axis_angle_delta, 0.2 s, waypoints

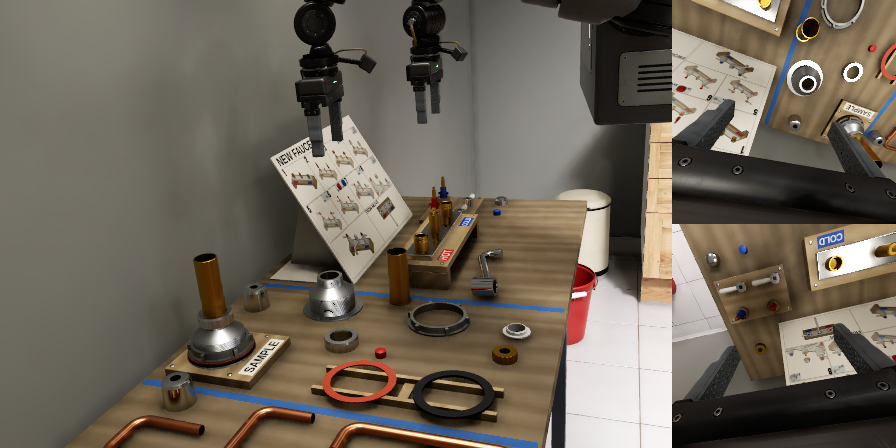R 451 -380 270, 0 0 -100, 12 99 0, 110. L 573 24 302, 0 0 -100, 0 100 0, 110. Base. Camera 207 1145 553, 29 -90 -33, -96 -28 -10

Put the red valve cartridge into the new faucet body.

right position: 0.1 -0.4 -1.3; gripper: 7.0
left position: -0.7 1.2 0.1; rotation: 0.01 0.01 -1.00 1.8
base: 0.0 0.0 0.0
